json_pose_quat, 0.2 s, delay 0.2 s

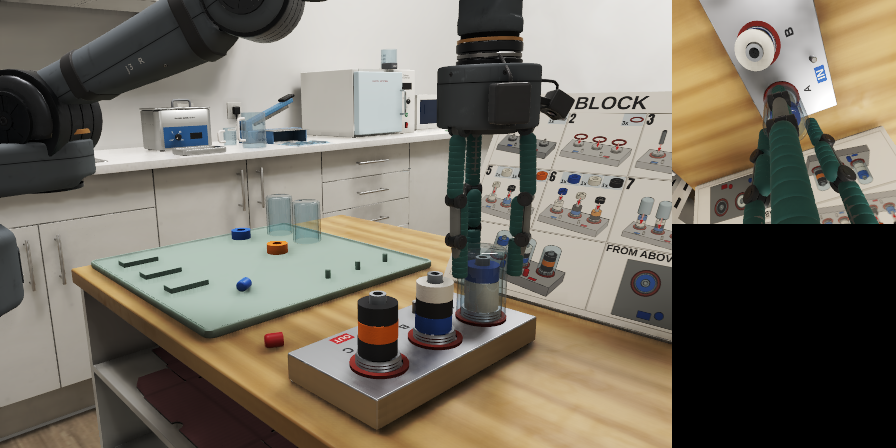R 533 -355 96, 0 -1 -100, -38 93 -1, 50. Base. Camera 40 -687 267, 64 74 -22, 75 -66 -2
{"arm": {"position": [0.533, -0.355, 0.096], "rotation": [0.000, 0.194, -0.981, 0.003], "gripper": 0.050}, "base": [0.000, 0.000, 0.000]}

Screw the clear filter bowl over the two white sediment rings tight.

{"arm": {"position": [0.532, -0.354, 0.096], "rotation": [0.000, -0.128, -0.992, 0.003], "gripper": 0.046}}
